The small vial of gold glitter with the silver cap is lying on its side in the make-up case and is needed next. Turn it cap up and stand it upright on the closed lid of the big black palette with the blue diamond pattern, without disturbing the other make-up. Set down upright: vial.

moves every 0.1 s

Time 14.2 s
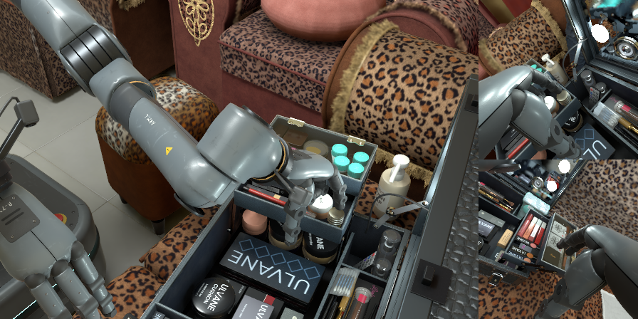C542 R450625333500600499579500438096t517487622i529606623m506607625r482607621e345579322 L526643376514599492429504430054t517501624i528406626m506456575r487460567e442611430

L511500508498500501500t499491499i499509499
L511499508498500501500t499490500i499510500
L510499508498500501500t500489500i499511500
L510499508498500501500t500489500i499512500
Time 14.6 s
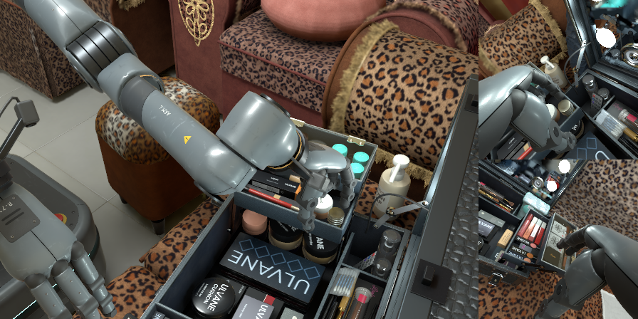C542 R450625333500600499579500438096t517487622i529606623m506607625r482607621e345579322 L531643380512599489429501430034t517489624i527419625m506456575r487460567e445610431

L510500507498500501500t500492500i499505500
L510502506498500501500t500494500i499506500
L508503506498500501500t500496499i499510498m500500499r500500499
L504505504t500501500i500503500m500501500r500499500
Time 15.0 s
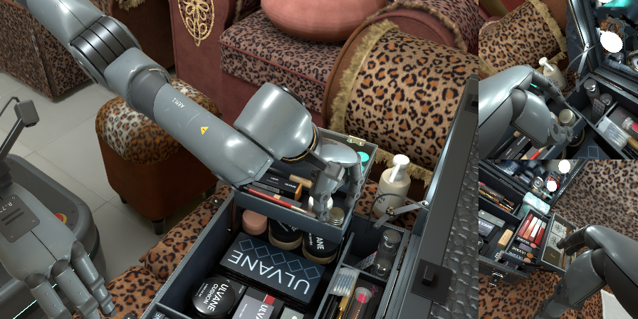C542 R450625333500600499579500438096t517487622i529606623m506607625r482607621e345579322 L535643382510599486429497430020t517480624i526429625m506456575r487460567e446609433

L501506501t500497499i500503499m500501500r500499500
L500506500t500499500i500497501m500500501r500500501
L500505500t500499500r500501500
hold
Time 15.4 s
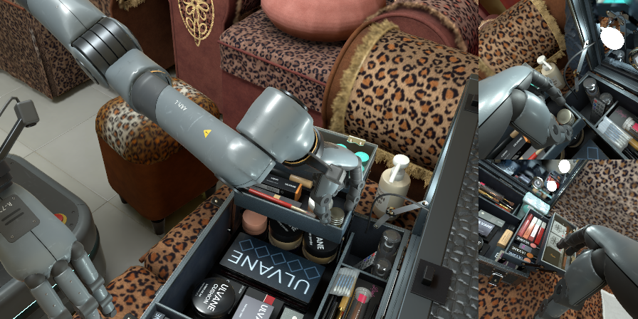C542 R450625333500600499579500438096t517487622i529606623m506607625r482607621e345579322 L536646383510599486429497430019t517479623i526430625m506456575r487460567e446609433

Li500499500
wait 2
Lt500495500i499505500
hold
Li499506500
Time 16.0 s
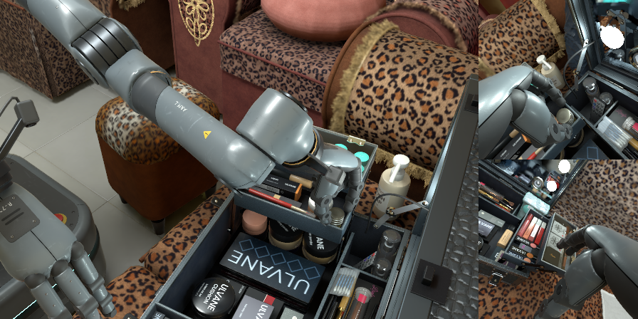C542 R450625333500600499579500438096t517487622i529606623m506607625r482607621e345579322 L535646382510599486429497430015t517476623i525432625m506456575r487460567e446609433

Lt500496500i499506500
Lt500496500i499506500
Li499506500
Lt501498499i500504498m500500499
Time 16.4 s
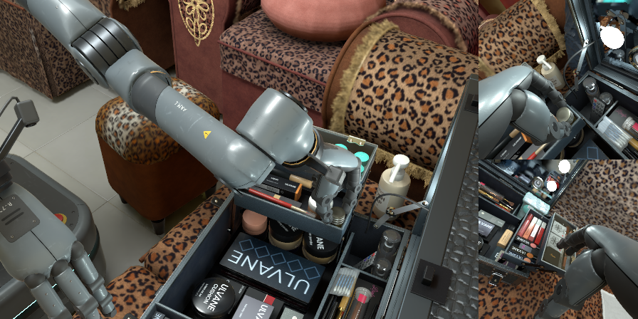C542 R450625333500600499579500438096t517487622i529606623m506607625r482607621e345579322 L535646382510599486429497430010t517473624i525437626m506456575r487460567e446609433

L500500500t501496499i500505498m500500497r500500498
Lt501493499i500506498r500500497
Lm500500497r500500497
Lm500500497r500500497
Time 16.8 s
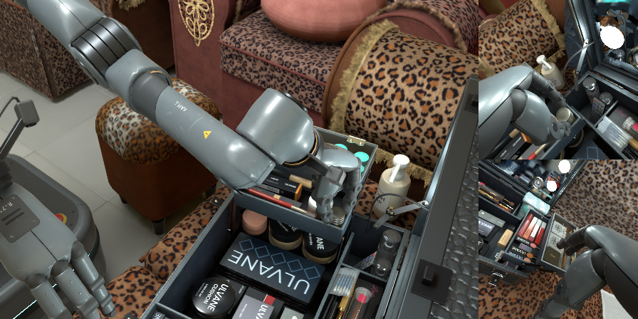C542 R450625333500600499579500438096t517487622i529606623m506607625r482607621e345579322 L536646382510599486429497430009t516473624i525438625m506456572r487460564e446609433

hold
Lt501495499m500500497r500499498
hold
hold
L500495501
